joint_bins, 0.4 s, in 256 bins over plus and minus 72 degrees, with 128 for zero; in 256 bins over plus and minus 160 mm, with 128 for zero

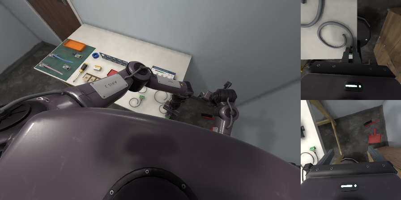R joints -13 4 8 119 -13 -87 28, 440 -289 151, 32 -12 -94, -34 -94 0, 110. L joints 65 -17 -119 50 -72 10 141, 323 -68 16, -34 12 -93, -34 -94 0, 11. Torso joints 845. Camera 112 11 752, 38 9 -92, 23 -97 0

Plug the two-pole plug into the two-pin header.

128 128 128 128 128 128 128 255 129 129 129 129 127 128 129 0 128
